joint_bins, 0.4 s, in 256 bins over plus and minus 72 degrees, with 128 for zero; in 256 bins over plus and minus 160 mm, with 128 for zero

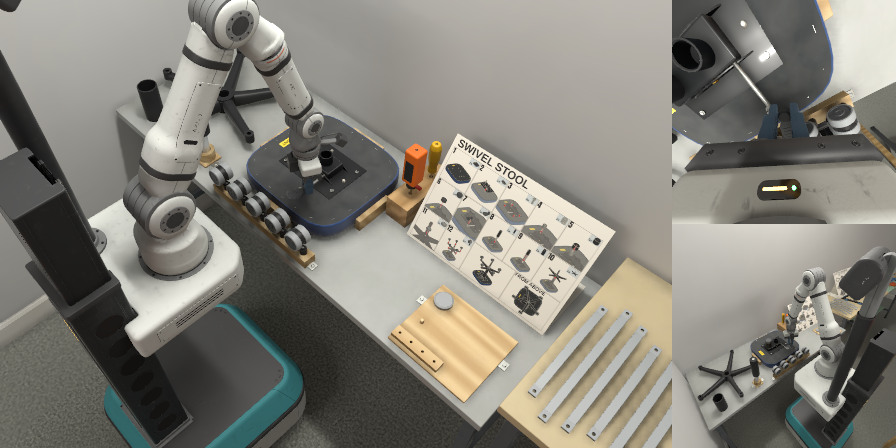R joints 4 27 134 -1 20 24, 431 -24 806, -1 0 -100, -46 -89 1, 17. Torso joints 454. Base. Camera -239 -814 1965, 43 44 -79, 72 -70 0

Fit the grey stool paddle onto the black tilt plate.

125 128 129 128 126 126 0 128 128 128 128
